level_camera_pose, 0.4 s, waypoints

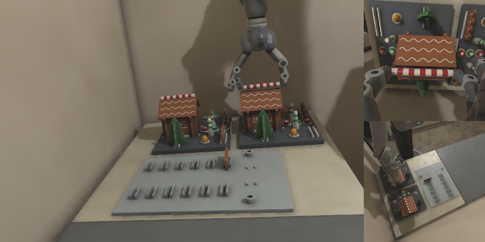R 225 272 1165, -1 100 1, -99 -1 16, 115, tips 0 -73 176, 30 95 176, 0 65 178, -30 96 176. Base. Camera 446, -4 30 95, 99 13 0
R556568541499600501401499516115t500500500i500500500m500500500r500500500 B500500500

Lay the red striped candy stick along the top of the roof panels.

R555569542498600501401498516100t500509501m500486501
